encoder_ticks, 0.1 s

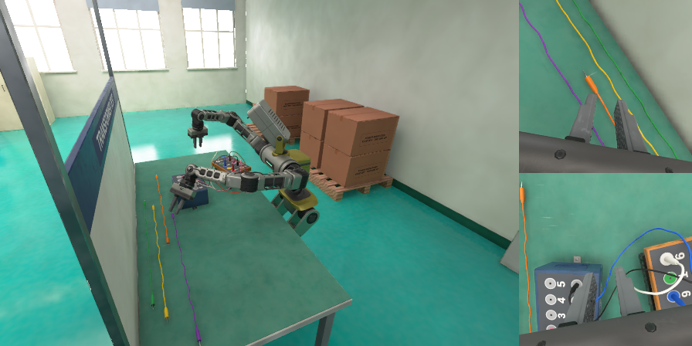R joints 141 46 -120 83 110 -107 -77, 450 -339 261, 5 -20 -98, -97 -26 0, 24. L joints 101 9 -98 56 59 -83 -82, 677 127 132, 59 36 -73, 68 -70 20, 24. Torso joints 270. Base. Camera 734 1214 858, -37 -81 -46, -91 41 2
3653,2576,687,2991,3295,826,1173,24,3192,2147,938,2683,2721,1108,1111,24,270,0,0,2048

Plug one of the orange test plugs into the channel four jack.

3653,2577,688,2991,3295,826,1173,24,3146,2129,866,2699,2640,1129,1124,24,270,0,0,2048
